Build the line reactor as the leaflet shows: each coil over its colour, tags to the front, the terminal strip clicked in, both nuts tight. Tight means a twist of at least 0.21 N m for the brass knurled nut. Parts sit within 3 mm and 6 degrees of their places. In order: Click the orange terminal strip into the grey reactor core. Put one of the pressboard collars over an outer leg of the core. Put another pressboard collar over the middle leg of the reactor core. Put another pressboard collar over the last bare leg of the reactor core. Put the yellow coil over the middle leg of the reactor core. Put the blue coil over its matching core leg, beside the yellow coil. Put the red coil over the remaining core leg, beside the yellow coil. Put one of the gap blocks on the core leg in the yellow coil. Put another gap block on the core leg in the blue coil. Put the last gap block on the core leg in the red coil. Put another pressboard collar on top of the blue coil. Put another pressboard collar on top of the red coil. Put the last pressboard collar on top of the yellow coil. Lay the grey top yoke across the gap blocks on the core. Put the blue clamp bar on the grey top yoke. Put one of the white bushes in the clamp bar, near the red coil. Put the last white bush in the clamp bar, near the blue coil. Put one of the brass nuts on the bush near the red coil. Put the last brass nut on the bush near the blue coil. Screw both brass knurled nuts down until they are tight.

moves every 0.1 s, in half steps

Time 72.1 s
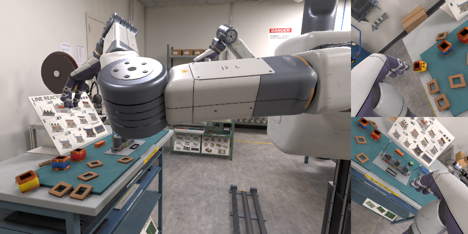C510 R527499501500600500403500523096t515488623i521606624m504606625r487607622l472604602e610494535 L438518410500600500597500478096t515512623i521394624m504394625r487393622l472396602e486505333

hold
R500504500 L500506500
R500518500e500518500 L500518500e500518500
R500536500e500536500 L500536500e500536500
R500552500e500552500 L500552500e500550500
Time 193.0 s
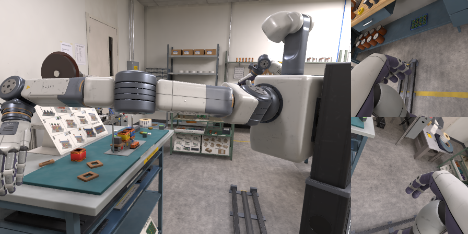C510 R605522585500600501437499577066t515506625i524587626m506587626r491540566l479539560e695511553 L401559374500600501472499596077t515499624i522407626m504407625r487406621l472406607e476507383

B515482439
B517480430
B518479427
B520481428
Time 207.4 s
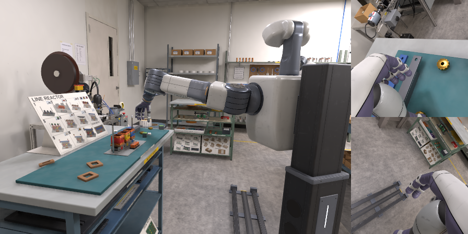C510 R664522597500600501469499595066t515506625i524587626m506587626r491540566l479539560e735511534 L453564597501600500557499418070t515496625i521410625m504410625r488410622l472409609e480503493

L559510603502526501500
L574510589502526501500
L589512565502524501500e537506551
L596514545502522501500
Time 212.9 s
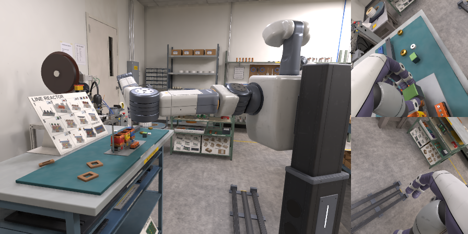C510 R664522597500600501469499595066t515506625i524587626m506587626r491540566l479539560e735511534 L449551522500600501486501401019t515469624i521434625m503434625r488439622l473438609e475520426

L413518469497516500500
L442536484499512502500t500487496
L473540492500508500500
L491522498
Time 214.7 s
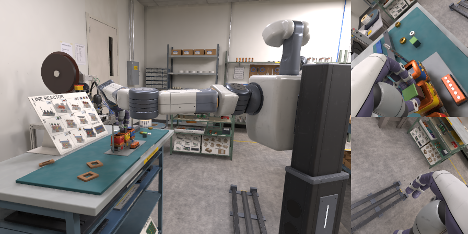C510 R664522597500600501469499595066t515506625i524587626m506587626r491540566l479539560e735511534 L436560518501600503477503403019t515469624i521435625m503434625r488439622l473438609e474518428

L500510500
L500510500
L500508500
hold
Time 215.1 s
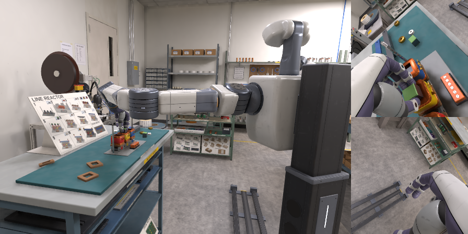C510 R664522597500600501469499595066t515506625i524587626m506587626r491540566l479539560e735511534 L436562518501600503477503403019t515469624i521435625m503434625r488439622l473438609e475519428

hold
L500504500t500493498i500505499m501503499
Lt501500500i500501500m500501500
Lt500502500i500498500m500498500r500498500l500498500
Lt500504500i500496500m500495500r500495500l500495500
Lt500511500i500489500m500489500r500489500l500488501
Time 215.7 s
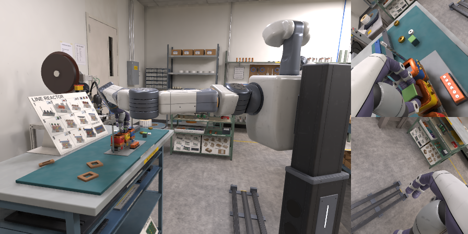C510 R664522597500600501469499595066t515506625i524587626m506587626r491540566l479539560e735511534 L436562518501600503477503403024t515471624i521432625m504432625r488437622l473435609e475519428

Lt500516500i500489500m500489500r500484500l500487500
Lt500511500m500493500r500489500l500488500
L500498500r500493499
Lt500500501
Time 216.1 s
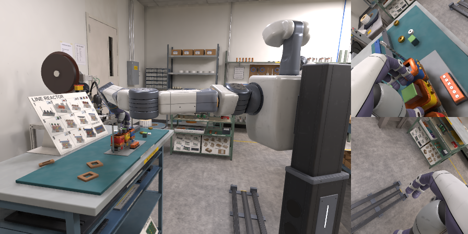C510 R664522597500600501469499595066t515506625i524587626m506587626r491540566l479539560e735511534 L436563518501600503477503403049t515485624i521422625m504422625r488422622l473420609e475519428

Lr500499500
Lt500499500
hold
L500486500
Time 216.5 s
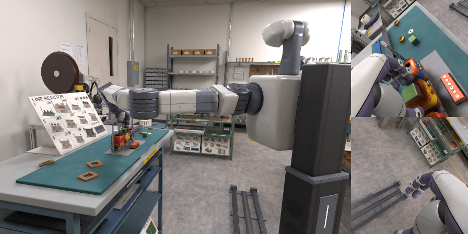C510 R664522597500600501469499595066t515506625i524587626m506587626r491540566l479539560e735511534 L436562518501600503477503403048t515484624i521421625m504422625r488421622l473420609e475519428

L500462500
L502430504500498500500
L505406510500496500500
L512398526500494500500
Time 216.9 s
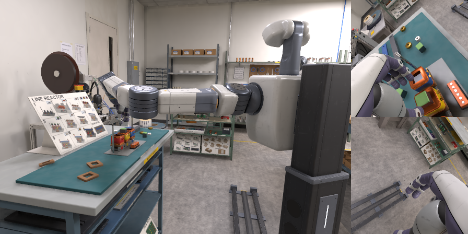C510 R664522597500600501469499595066t515506625i524587626m506587626r491540566l479539560e735511534 L436549519501600504479504402048t515484624i521421625m504422625r488421622l473420609e474518429

L520406550497494500500
L532432576497494500500
L542464595497494500500
L546496605499492502500
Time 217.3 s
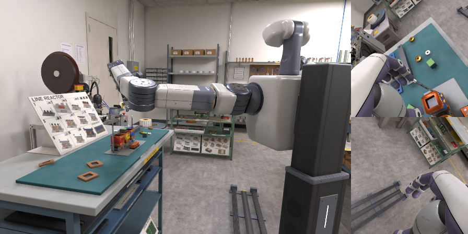C510 R664522597500600501469499595066t515506625i524587626m506587626r491540566l479539560e735511534 L443537533500600502483502401048t515484624i521421625m504422625r488421622l473420609e472513438

L548516606499492502500
L546530602500492500500e494476564
L545542601500494500500
L540556591500494500500
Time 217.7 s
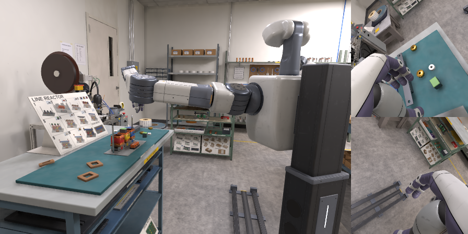C510 R664522597500600501469499595066t515506625i524587626m506587626r491540566l479539560e735511534 L451543553500600501488501401048t515484624i521421625m504422625r488421622l473420609e470508451

L535576581499494502500
L527590561499492502500
L517600541500492500500
L510596522500494500500
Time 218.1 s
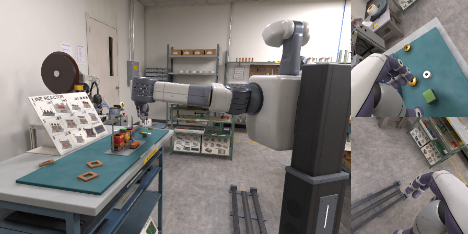C510 R664522597500600501469499595066t515506625i524587626m506587626r491540566l479539560e735511534 L456560564500600500493500400048t515484624i521421625m504422625r488421622l473420609e470509460

L505580510502496501500
L502552504502496501500e500506503
L500524500
L500506500
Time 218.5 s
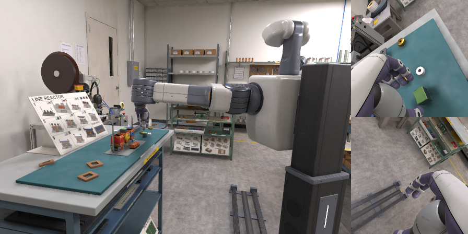C510 R664522597500600501469499595066t515506625i524587626m506587626r491540566l479539560e735511534 L456569565500600500495500400048t515484624i521421625m504422625r488421622l473420609e470511461

hold
hold
hold
L500514503t500497500i500502500m500501500r500502500l500502500
L500528506t501491499i500505500m500502500
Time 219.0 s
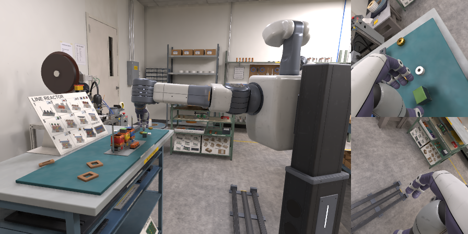C510 R664522597500600501469499595066t515506625i524587626m506587626r491540566l479539560e735511534 L456571565500600500495500400045t515483624i521423625m504422625r488422622l473421609e470512461

L502540507t500496500i500502500m500501500l500501500
L500540506t500502500m500501500
L500534503
L498522499
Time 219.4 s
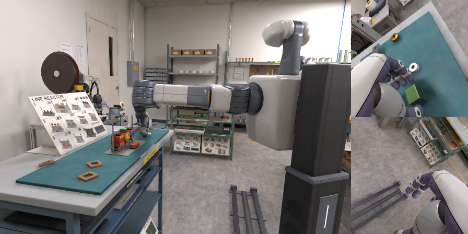C510 R664522597500600501469499595066t515506625i524587626m506587626r491540566l479539560e735511534 L456578566500600500495500400043t515482624i521424625m504423625r488423622l473421609e470514463

L500512500
hold
hold
hold
Lt500495500i500506500m500506500r500506500l500506500
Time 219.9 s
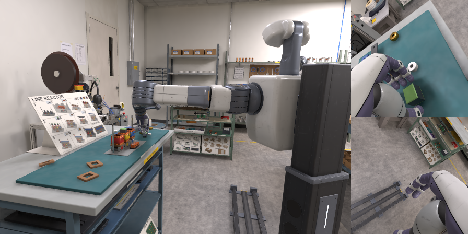C510 R664522597500600501469499595066t515506625i524587626m506587626r491540566l479539560e735511534 L456579566500600500495500400044t515482624i521424625m504424625r488423622l473421609e470514464

Lt500489500i500512500m500512500r500512500l500512500
Lt500489500i500512500m500512500r500512500l500512500
Lt500492500i500506500m500505500r500506500l500505500
Lt500501500i500501500m501500500r500506500l500505500
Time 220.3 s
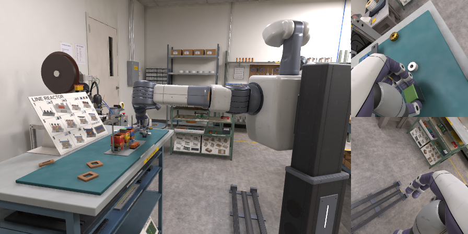C510 R664522597500600501469499595066t515506625i524587626m506587626r491540566l479539560e735511534 L456579566500600500495500400025t515474625i521434626m504434626r488436622l472433609e470514464

Lt501495499i500504499m500501499
Lt501488496i500508497m500504498
Lt501484495i500509497m500505498
hold
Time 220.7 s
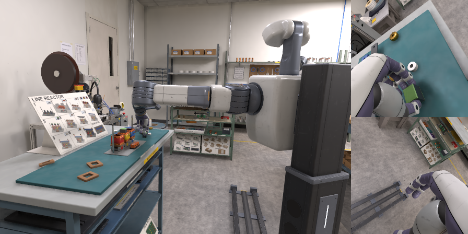C510 R664522597500600501469499595066t515506625i524587626m506587626r491540566l479539560e735511534 L456579566500600500495500400023t515472624i521434625m504434625r488439622l472437609e470514464

Lt501485496i499510497m500506498r500501500l500502500
L500496500i499511497
L498478499501496498500
L498454499501490498500
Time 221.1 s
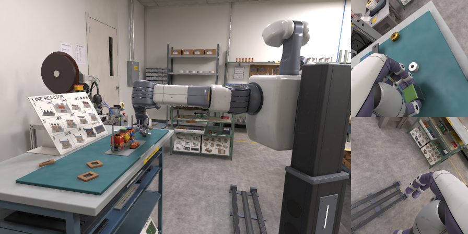C510 R664522597500600501469499595066t515506625i524587626m506587626r491540566l479539560e735511534 L456577566500600501496501400023t515473624i521435625m504434625r488440622l472439609e470514463

L497424495500476500500
L495404488499464502500e500468476
L489392477500454500500e500466463
L482390466500452500500
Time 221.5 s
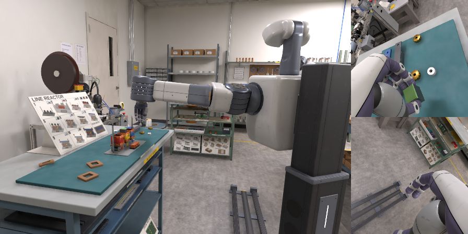C510 R664522597500600501469499595066t515506625i524587626m506587626r491540566l479539560e735511534 L455559563500600500520500402023t515473624i521435625m504434625r488440622l472439609e470509458

L476396455500450500500
L471400448500450500500
L466408441498450499500
L465410437498452499500
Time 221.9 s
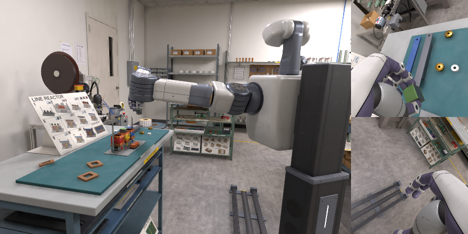C510 R664522597500600501469499595066t515506625i524587626m506587626r491540566l479539560e735511534 L448539551500600500554500416023t515473624i521435625m504434625r488440622l472439609e471507449

L462414432497450500500
L461422429499450502500
L460460427499450502500
L461504429498450499500
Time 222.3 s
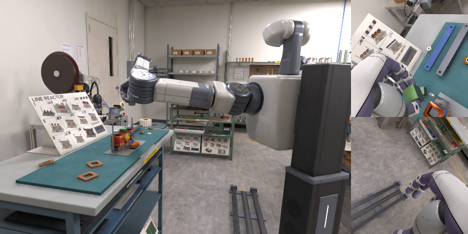C510 R664522597500600501469499595066t515506625i524587626m506587626r491540566l479539560e735511534 L442529539499600500576501435023t515473624i521435625m504434625r488440622l472439609e471507445

L471558448498450499500
L486592474498452499500
L495610493497454500500
L500608500497456500500
